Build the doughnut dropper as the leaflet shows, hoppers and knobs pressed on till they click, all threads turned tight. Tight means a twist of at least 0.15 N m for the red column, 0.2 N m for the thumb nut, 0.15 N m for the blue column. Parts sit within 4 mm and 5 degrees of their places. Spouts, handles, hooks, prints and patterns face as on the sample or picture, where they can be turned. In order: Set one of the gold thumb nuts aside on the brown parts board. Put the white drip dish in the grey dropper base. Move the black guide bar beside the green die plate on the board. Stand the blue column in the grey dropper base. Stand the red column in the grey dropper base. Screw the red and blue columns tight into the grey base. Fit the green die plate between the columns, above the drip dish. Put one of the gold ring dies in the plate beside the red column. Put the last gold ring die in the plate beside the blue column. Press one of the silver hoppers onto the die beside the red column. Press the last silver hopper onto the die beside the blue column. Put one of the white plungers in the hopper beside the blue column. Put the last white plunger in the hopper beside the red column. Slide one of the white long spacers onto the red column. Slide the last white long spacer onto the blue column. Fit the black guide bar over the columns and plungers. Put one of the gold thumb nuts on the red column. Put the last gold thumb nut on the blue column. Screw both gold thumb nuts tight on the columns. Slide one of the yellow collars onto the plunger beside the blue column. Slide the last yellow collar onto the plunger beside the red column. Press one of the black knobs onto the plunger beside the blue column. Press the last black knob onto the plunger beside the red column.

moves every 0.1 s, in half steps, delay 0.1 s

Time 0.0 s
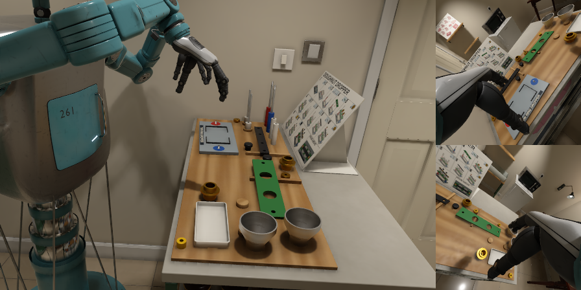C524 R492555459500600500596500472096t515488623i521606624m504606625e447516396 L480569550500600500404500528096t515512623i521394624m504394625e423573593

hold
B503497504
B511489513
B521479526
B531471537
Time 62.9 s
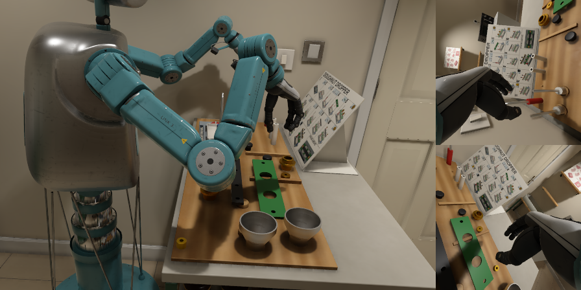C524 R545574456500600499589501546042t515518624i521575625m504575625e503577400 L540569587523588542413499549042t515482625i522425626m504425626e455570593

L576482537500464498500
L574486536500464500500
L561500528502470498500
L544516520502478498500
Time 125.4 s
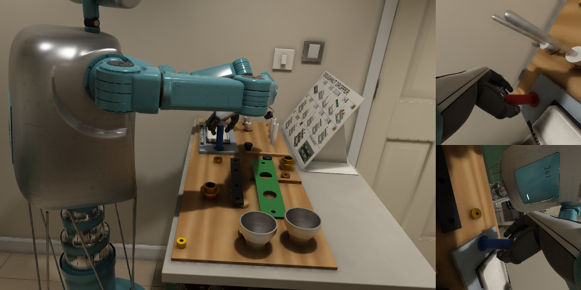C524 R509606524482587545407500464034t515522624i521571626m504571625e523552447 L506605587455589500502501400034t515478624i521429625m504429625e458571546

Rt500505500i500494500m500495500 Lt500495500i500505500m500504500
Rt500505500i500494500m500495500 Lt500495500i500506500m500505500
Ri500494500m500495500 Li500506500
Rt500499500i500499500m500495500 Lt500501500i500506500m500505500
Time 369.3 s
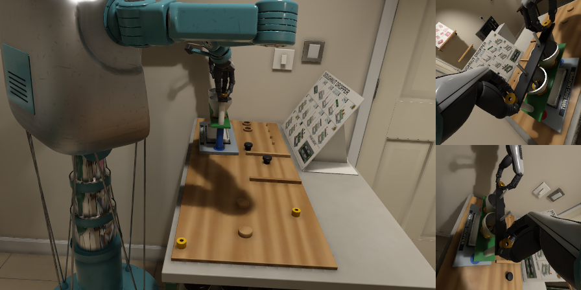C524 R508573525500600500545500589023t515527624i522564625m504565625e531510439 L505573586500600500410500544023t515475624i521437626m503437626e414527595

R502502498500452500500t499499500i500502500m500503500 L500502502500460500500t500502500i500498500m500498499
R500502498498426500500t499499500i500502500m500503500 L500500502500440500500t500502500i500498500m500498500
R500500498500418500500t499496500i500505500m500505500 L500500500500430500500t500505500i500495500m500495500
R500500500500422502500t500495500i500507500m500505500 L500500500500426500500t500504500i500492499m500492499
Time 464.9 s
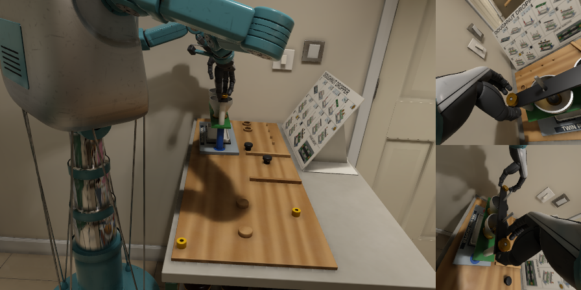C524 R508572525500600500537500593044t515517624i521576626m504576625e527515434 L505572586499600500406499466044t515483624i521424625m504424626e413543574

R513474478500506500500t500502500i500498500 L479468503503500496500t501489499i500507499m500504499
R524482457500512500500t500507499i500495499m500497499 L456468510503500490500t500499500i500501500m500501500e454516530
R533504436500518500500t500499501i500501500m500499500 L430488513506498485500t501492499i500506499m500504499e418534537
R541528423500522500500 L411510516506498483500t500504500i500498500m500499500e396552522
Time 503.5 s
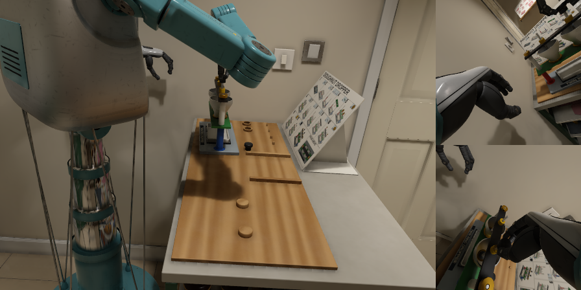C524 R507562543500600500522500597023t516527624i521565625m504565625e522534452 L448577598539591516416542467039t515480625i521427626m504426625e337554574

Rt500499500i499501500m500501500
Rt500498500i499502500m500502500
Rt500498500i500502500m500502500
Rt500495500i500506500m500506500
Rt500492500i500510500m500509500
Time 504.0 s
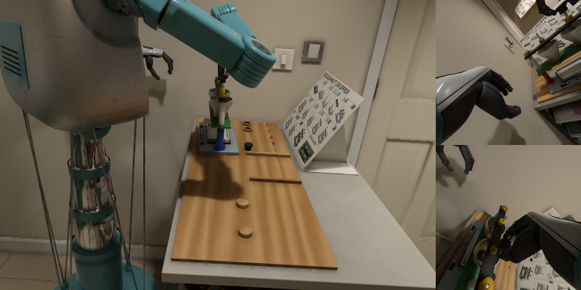C524 R507562543500600500522500597030t516523625i521569626m504569625e522534452 L448577598539591516416542467039t515480625i521427626m504426625e337554574

Rt499494500i500508500
hold
hold
R500488500t500501500i500499500m501499500
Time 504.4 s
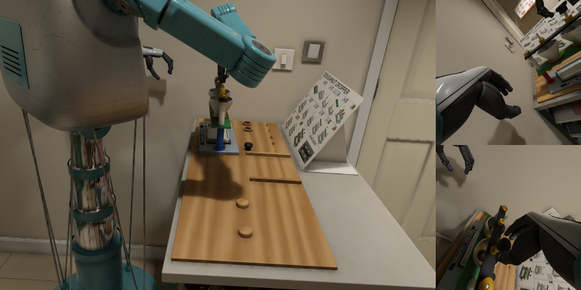C524 R507562543500600500522500597044t515518625i521577626m504576626e522534452 L448577598539591516416542467039t515480625i521427626m504426625e337554574

R504478499
R523478491
R547488482
R568514475
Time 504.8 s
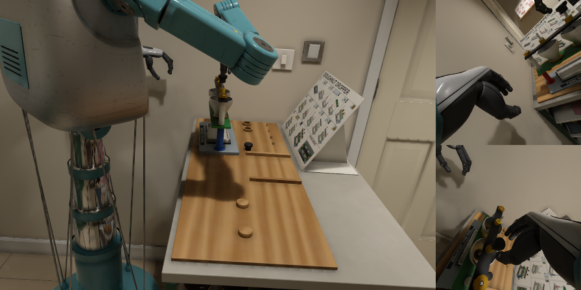C524 R512558541500600500522500597042t515519625i521576626m504575626e523531450 L448577598539591516416542467039t515480625i521427626m504426625e337554574

R581540471
R579558470
R570564475
R553564481
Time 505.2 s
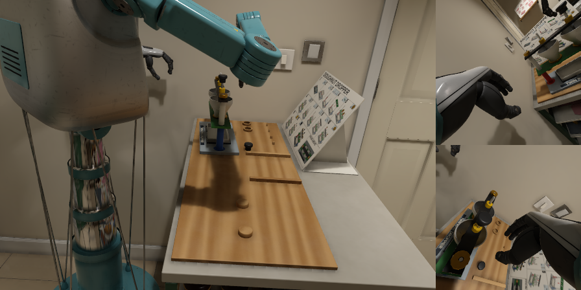C524 R527567536500600500522500597042t515519625i521576626m504575626e523530442 L448577598539591516416542467039t515480625i521427626m504426625e337554574

R536562487
R523562491
R515564494
R508564497
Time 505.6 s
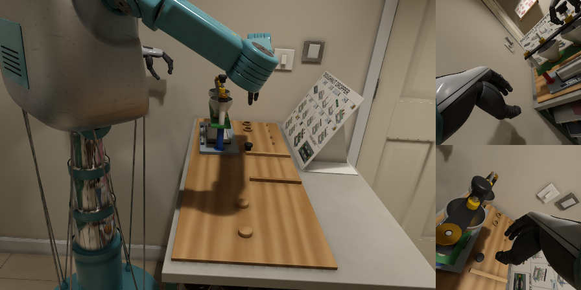C524 R534580533500600500522500597042t515519625i521576626m504575626e521533438 L448577598539591516416542467039t515480625i521427626m504426625e337554574

R502564498
R500564500
R500566500
R500564500
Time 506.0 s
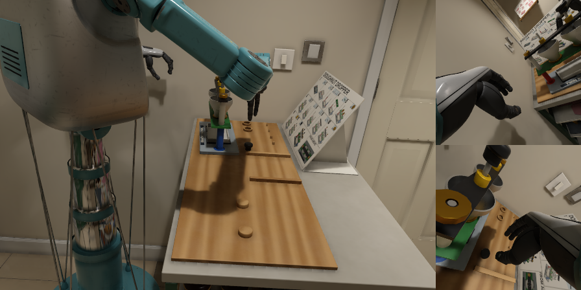C524 R535596533500600500522500597042t515519625i521576626m504575626e517539439 L448577598539591516416542467039t515480625i521427626m504426625e337554574

R498564500
R498564500e490518513
R500564500
R502548500
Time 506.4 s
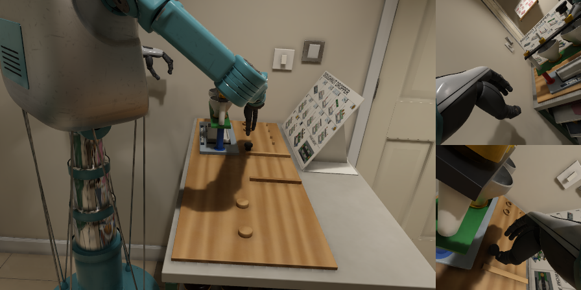C524 R535610533500600500522500597042t515519625i521576626m504575626e515543442 L448577598539591516416542467039t515480625i521427626m504426625e337554574

R500534500
R500516500
hold
hold
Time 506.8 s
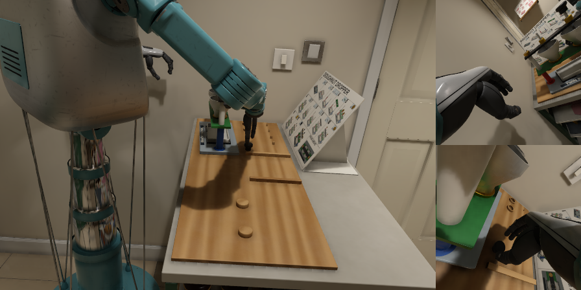C524 R535614533500600500522500597042t515519625i521576626m504575626e514545443 L448577598539591516416542467039t515480625i521427626m504426625e337554574

hold
R500500498
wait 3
R500514502
R500526502
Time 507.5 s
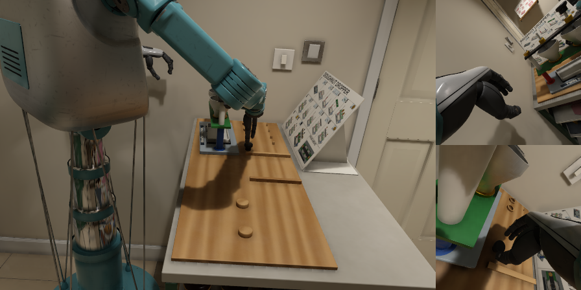C524 R535615533500600500522500597042t515519625i521576626m504575626e513545443 L448577598539591516416542467039t515480625i521427626m504426625e337554574

R500532500
R500528500
R500518500
R500506500500502500500
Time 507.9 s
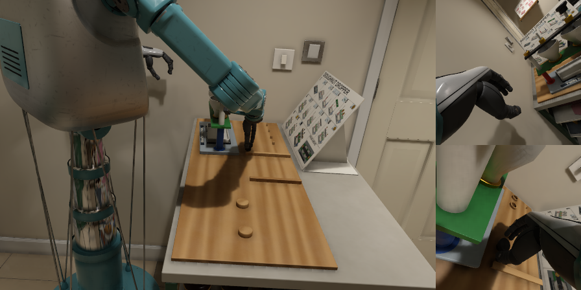C524 R535621533500600500522500597042t515519625i521576626m504575626e512547445 L448577598539591516416542467039t515480625i521427626m504426625e337554574

hold
hold
hold
Rt500505500i500494500m500495500
hold
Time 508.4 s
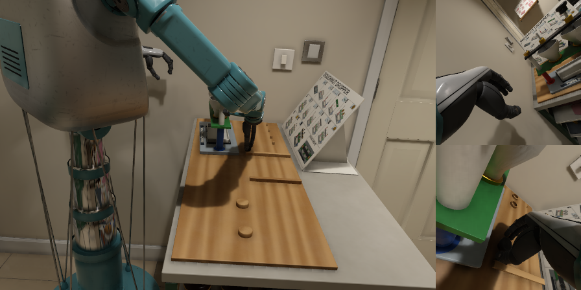C524 R535621533500600500523500597042t515519625i521575626m504575626e512548445 L448577598539591516416542467039t515480625i521427626m504426625e337554574

Rt500505500i500494500m500494500
Rt500505500i501493500m500494500
Rt500505500i501494500m500495500
Rt500505500i500493500m500494500
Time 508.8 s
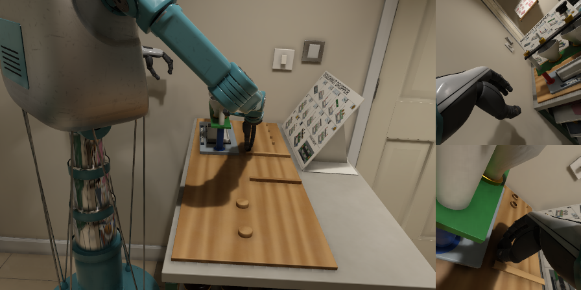C524 R535621533500600500523500597027t516525625i521567626m505567626e512548445 L448577598539591516416542467039t515480625i521427626m504426625e337554574

Rt500501499i500497499m500499499
Rt500509498i499494498m500497499
Rt501517496i499490497m500496498
Rt502522494i499487496m500494498
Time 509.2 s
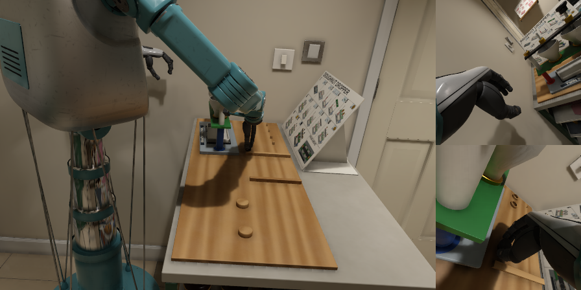C524 R535621533500600500523500597026t515525625i521565626m504566625e512548445 L448577598539591516416542467039t515480625i521427626m504426625e337554574

R500494500
R500482500t502521494i500485496m500492498
R502458500m500492497
R500434500i499485495
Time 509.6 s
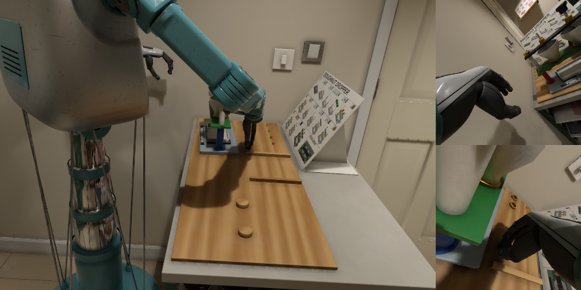C524 R535618533500600500523500597023t515527624i522565626m504566626e512547444 L448577598539591516416542467039t515480625i521427626m504426625e337554574

R500416500
R500406500
R500402502
R500402502
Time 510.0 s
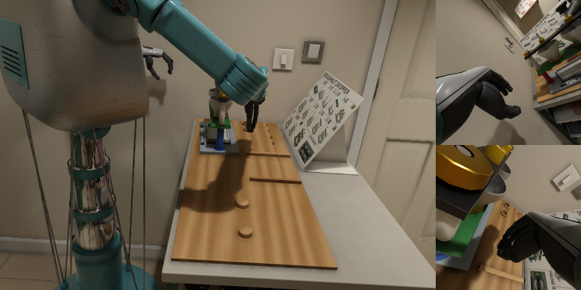C524 R535600533500600500523500597023t515526625i521564626m504565625e516541440 L448577598539591516416542467039t515480625i521427626m504426625e337554574

R501404510
R499408524
R496414544
R493424566
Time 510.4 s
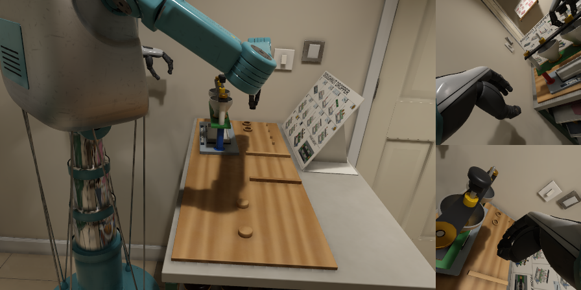C524 R535580537500600500523500597023t515526625i521564626m504565625e520535440 L448577598539591516416542467039t515480625i521427626m504426625e337554574

R487434581
R480444588
R464448584e500482589
R446448573
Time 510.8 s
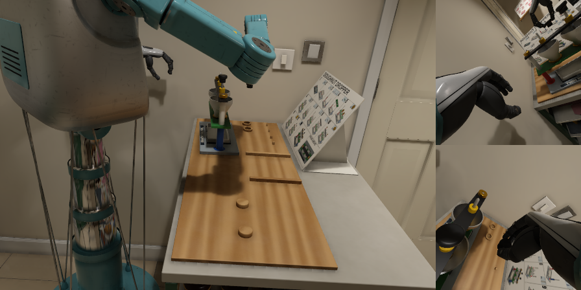C524 R530564556499600500523500597023t515526625i521564626m504565625e522531462 L448577598539591516416542467039t515480625i521427626m504426625e337554574

R432448557
R419450544
R417460533
R422480524
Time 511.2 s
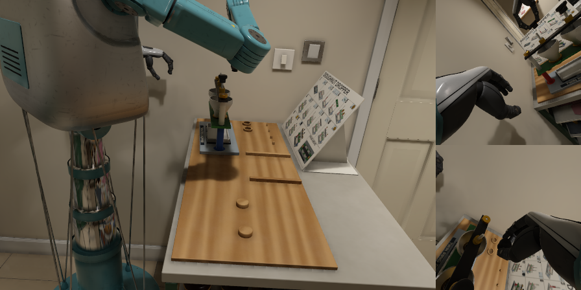C524 R516555565500600500523500597023t515526625i521564626m504565625e521529472 L448577598539591516416542467039t515480625i521427626m504426625e337554574

R445500517
R475516509
R492520501
R500512498
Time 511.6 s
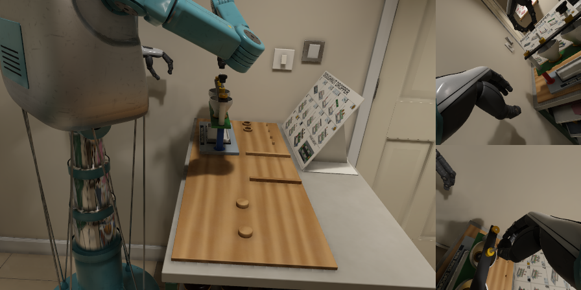C524 R506556568500600500523500597023t515526625i521564626m504565625e518530478 L448577598539591516416542467039t515480625i521427626m504426625e337554574

hold
hold
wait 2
R500502500
R498506500t501521494i499487496m501494498
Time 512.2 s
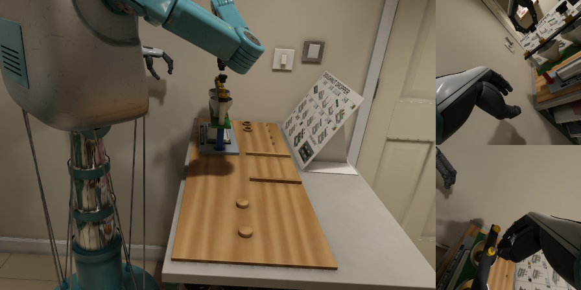C524 R506557568500600500523500597023t515526625i521564626m504565625e518531477 L448577598539591516416542467039t515480625i521427626m504426625e337554574

R496510499
R498510500
R500510500
R500510500
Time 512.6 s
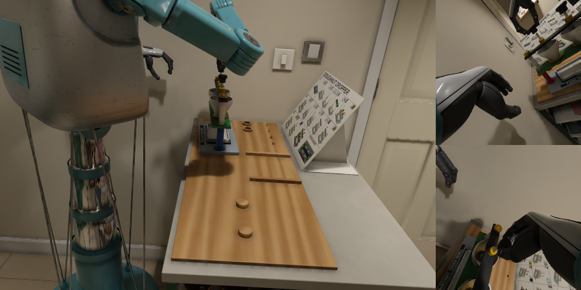C524 R505558568500600500523500597024t515526625i521564626m504565625e517532477 L448577598539591516416542467039t515480625i521427626m504426625e337554574

R500510500
R500508500
R500508500
R500510500
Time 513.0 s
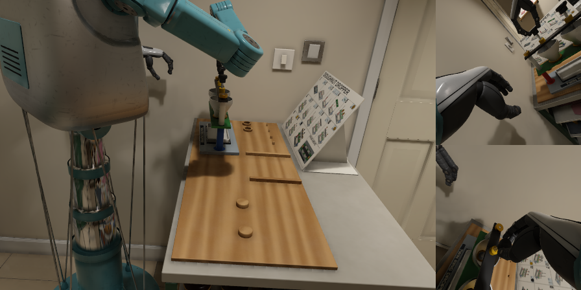C524 R505561568500600500523500597024t515526625i521564626m504565625e517533477 L448577598539591516416542467039t515480625i521427626m504426625e337554574

R500510500
R500506500
R500504500
hold
hold
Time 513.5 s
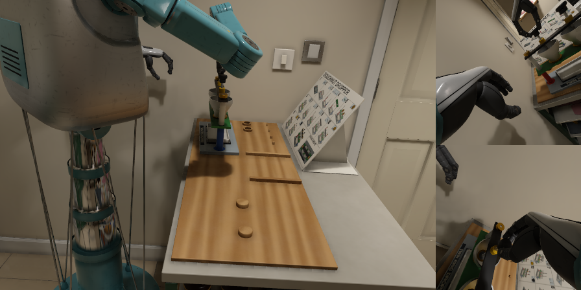C524 R505562568500600500523500597024t515526625i521564626m504565625e517534476 L448577598539591516416542467039t515480625i521427626m504426625e337554574

R500504500t502524492i500484494m500492497
R500506500t502527491i500483494m500491497
R500510500i499482494
R500514500
R500518500
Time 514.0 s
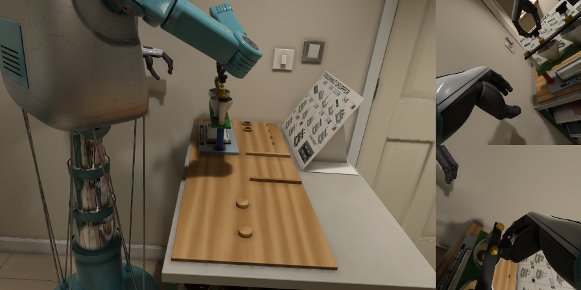C524 R505562568500600501523499597023t515527624i521564626m504565625e517534476 L448577598539591516416542467039t515480625i521427626m504426625e337554574

R500522498
R502524498
R502526498
hold
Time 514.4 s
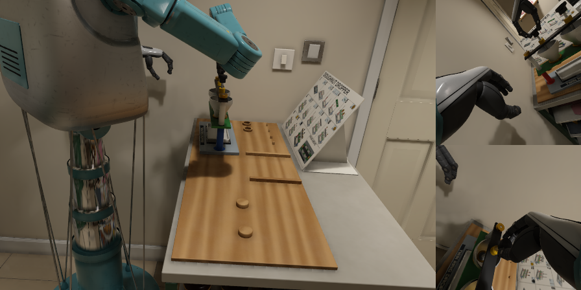C524 R505562569500600501523499597023t514527624i521564626m504565625e516534476 L448577597539591516416542467039t515480625i521427626m504426625e337554574

hold
R503518496
R503510496
R502506498
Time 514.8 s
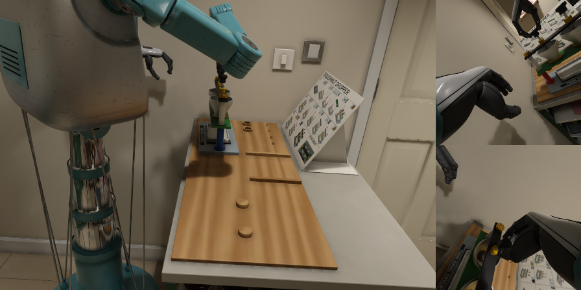C524 R505562568500600501523499597023t514527624i521564626m504565625e516534476 L448577597539591516416542467039t515480625i521427626m504426625e337554574

R500504500
R500504498
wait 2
R500504500
Rt502521493i500486495m500493497
R500502500t501507498i500495498m500498499
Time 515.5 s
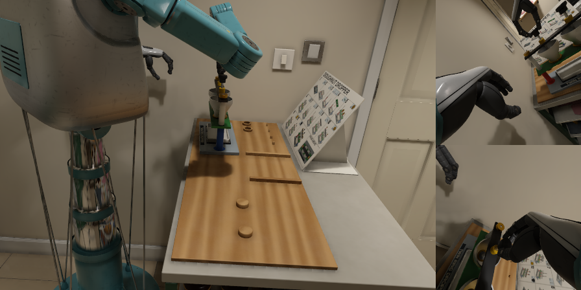C524 R505562568500600500523500597023t514527625i521564626m504565626e517534476 L448577598539591516416542467039t515480625i521427626m504426625e337554574

Rt500499500i500501500m500501500
Rt500499500i499502500
Rt500499500i499502500m500502500
R500500500t500498500i500502500m500503500
Rt500495500i500507500m500506500
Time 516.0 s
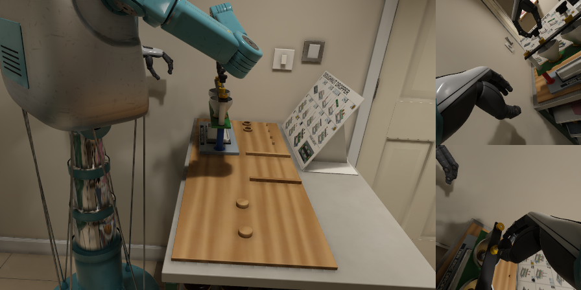C524 R505562568500600500523500597028t514524625i521567626m504567626e517534476 L448577598539591516416542467039t515480625i521427626m504426625e337554574

Rt501490500i500512500m500510500
Rt501494500i500509500m500507500
hold
Ri500500499
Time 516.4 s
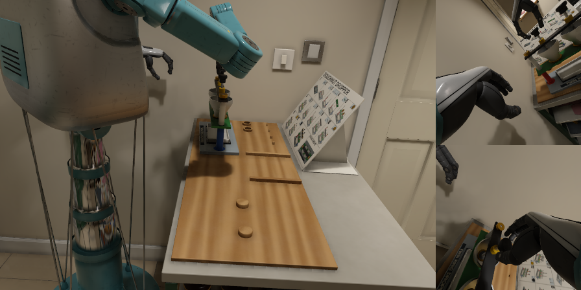C524 R505562568500600500523500597044t515517625i521576626m504576626e517534476 L448577598539591516416542467039t515480625i521427626m504426625e337554574

Rt500506500i500496500m501497500
R502492498t500507500i500495500m501494500
R503482496t500506500
R503478496t500505500i500494500m500494500
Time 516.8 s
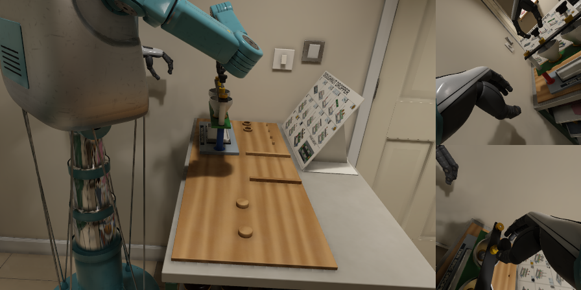C524 R506561568500600500523500597036t515522625i521573626m504573626e517534476 L448577598539591516416542467039t515480625i521427626m504426625e337554574

R501480496t500504500i500494500m500494500
R500488498t500504500i500494500m500494500
Rt500504500i500494500m500494500
Rt500505500i500494500m500494500
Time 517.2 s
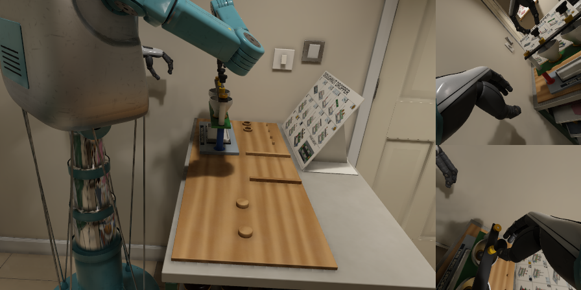C524 R506557567500600500523500597024t515527625i521566626m504565626e518532477 L448577598539591516416542467039t515480625i521427626m504426625e337554574

Rt500505500i500494500m500494500
Rt500505500i500494500m500494500
Rt500505500i500494500m500495500
Rt500505500
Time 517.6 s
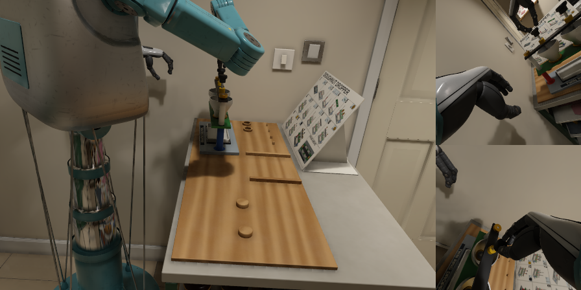C524 R506557567500600500523500597011t516532625i521559626m504558626e518532477 L448577598539591516416542467039t515480625i521427626m504426625e337554574

Rt500501499i500498499
Rt500507498i500495498m500497499
Rt499502500i501500500m500500499
hold
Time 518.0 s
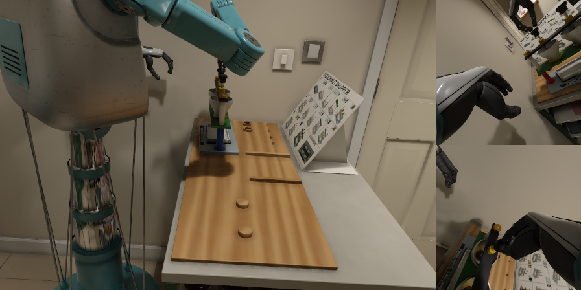C524 R506557567500600500523500597002t516538623i521554625m504555625e518532477 L448577598539591516416542467039t515480625i521427626m504426625e337554574

Ri500502501m500501500
hold
R500504500
R500508500
R500514500
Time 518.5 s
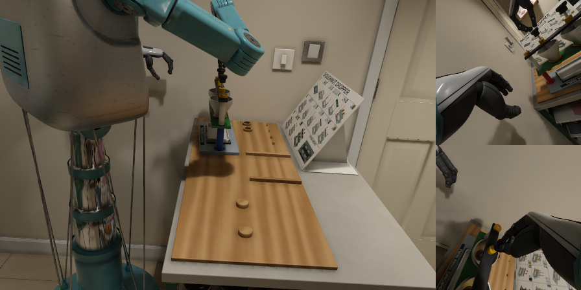C524 R506558567500600500523500597004t515537625i521556625m504556625e517532477 L448577598539591516416542467039t515480625i521427626m504426625e337554574

R500518500
R500524498
R500528498
R500532498t501501500i501502501m499501501
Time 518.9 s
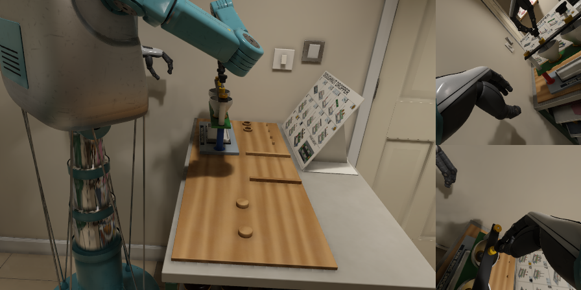C524 R506558568500600501523499597004t515537625i521555625m504555625e517533476 L448577597539591516416542467039t515480625i521427626m504426625e337554574

R502534498
R503534496i501503501m499502502
Rt501502499i500504501
R501524496m500503501
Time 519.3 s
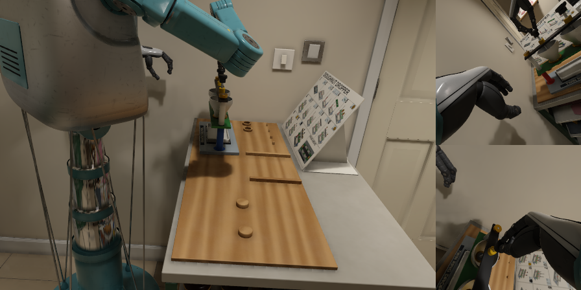C524 R506558568500600502523498597004t515536625i521554625m504555625e517533476 L448577597539591516416542467039t515480625i521427626m504426625e337554574

R501514496i500504501
R500502498
R500492498i501504501m500503501
R500492498m500502501
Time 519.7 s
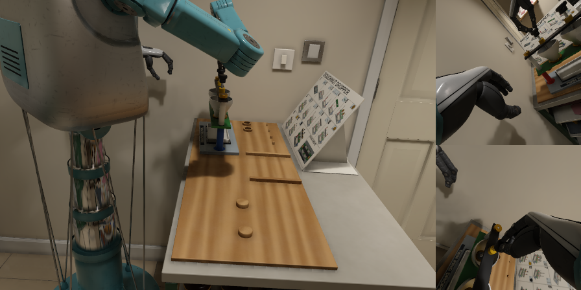C524 R506558568500600500523500597004t515538624i521556625m504557625e517533477 L448577598539591516416542467039t515480625i521427626m504426625e337554574

Ri500500501m500499500
Rt500500501i499498500
hold
R500498500t500496501i500501499m500503500
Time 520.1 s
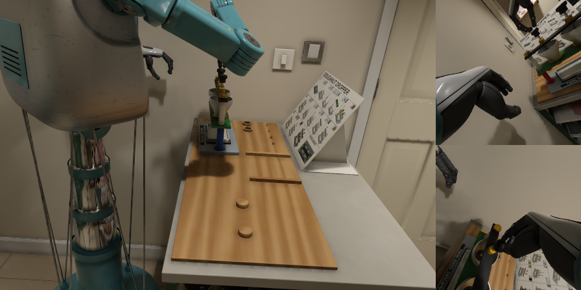C524 R506557567500600500523500597005t515538624i521558626m504557626e517532477 L448577598539591516416542467039t515480625i521427626m504426625e337554574

R500488500t500491500i500508499m500509500e506488503
R502476498t500485500i500514500m500514500
R518468486t500482500i500517500m500517500
R536466473500498500500t500481500i500518500m500518500
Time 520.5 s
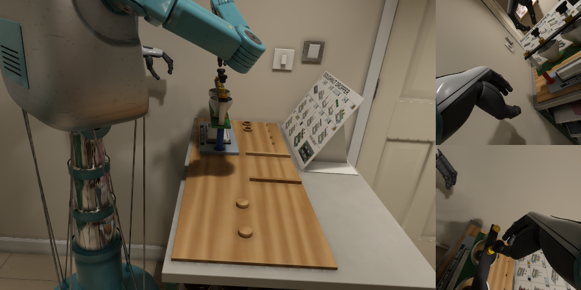C524 R506555567500600500523500597019t515530625i521564625m504564625e518530477 L448577598539591516416542467039t515480625i521427626m504426625e337554574

R557482455t500481500i500518500m500518500
R572502443500496500500t500485500i500515500m500514500
R577512438i500509500
R579514438500498500500
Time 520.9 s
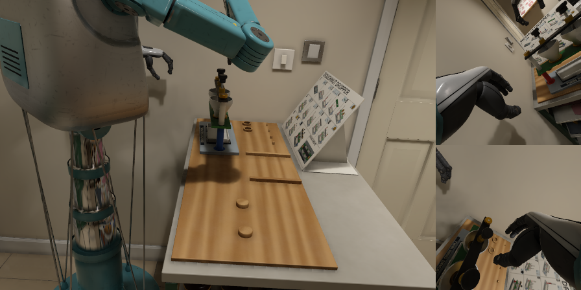C524 R519551557500600500521500598065t515507625i521587626m504587626e524528463 L448577598539591516416542467039t515480625i521427626m504426625e337554574

R579514438500496500500
R579512438
R577512438500498500500
R577514438498496500500
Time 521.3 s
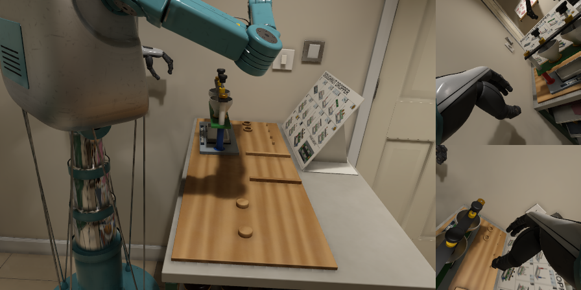C524 R534554545500600500519500598070t515504625i521589626m504589626e525527453 L448577598539591516416542467039t515480625i521427626m504426625e337554574

R579512438
R579514438500498500500
R577512438500498500500
R577512438500496500500
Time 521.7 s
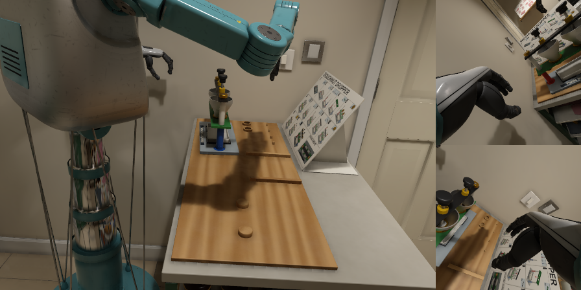C524 R553557530500600500517500599070t515504625i521589626m504589626e525524440 L448577598539591516416542467039t515480625i521427626m504426625e337554574

R570512445
R563510452500498500500
R545508466
R527504477
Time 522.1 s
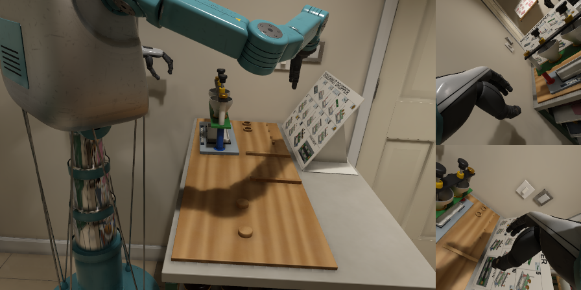C524 R566559520499600500515500599070t515504625i521589626m504589626e525523438 L448577598539591516416542467039t515480625i521427626m504426625e337554574

R512502489
hold
R500500500
hold
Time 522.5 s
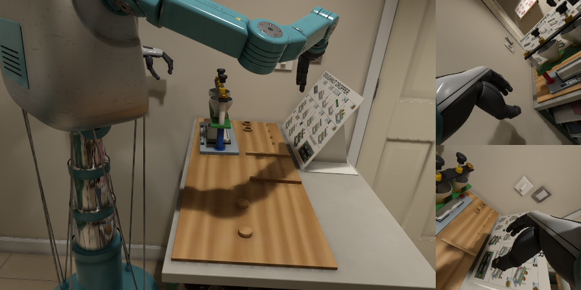C524 R570559517500600500514500599070t515504625i521589626m504589626e525522438 L448577598539591516416542467039t515480625i521427626m504426625e337554574

hold
hold
hold
hold
